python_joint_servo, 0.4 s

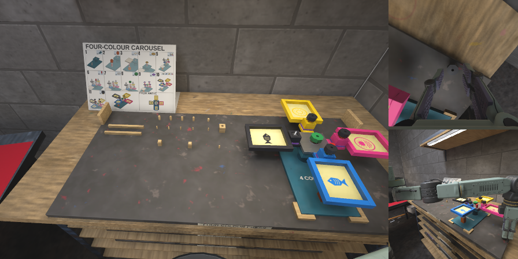R joints 81 99 -94 41 -81 94 21, 572 -601 71, 0 0 -100, -87 -49 0, 42. Torso joints 618. Base. Camera 239 6 553, 73 5 -68, 7 -100 0
arm.servo_j([1.407, 1.719, -1.642, 0.714, -1.418, 1.641, 0.363])
arm.gripper.move(0.042)
torso.move(0.618)
base.move(0.000, 0.000, 0.000)

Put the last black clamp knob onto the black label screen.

arm.servo_j([1.419, 1.699, -1.649, 0.747, -1.425, 1.615, 0.383])
